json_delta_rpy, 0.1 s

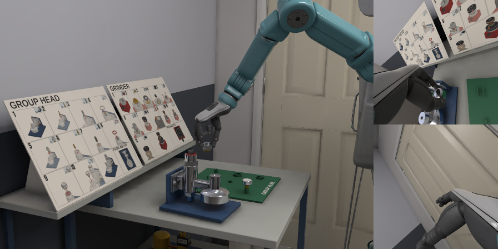R 311 -463 362, 94 33 -1, 32 -89 32, 96, tips 15 -12 123, 21 106 124, 4 106 125. L 466 499 177, 0 -1 -100, -58 -82 1, 14, tips 15 -26 124, 16 -65 125, 6 -45 63. Base. Camera -304 1555 485, 62 -76 -19, -78 -63 1

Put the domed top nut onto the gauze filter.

{"left": {"position": {"x": -3.1, "y": 16.1, "z": 9.9}, "rotation": {"roll": 0.5, "pitch": 0.0, "yaw": 5.3}, "grip": 0.00}}
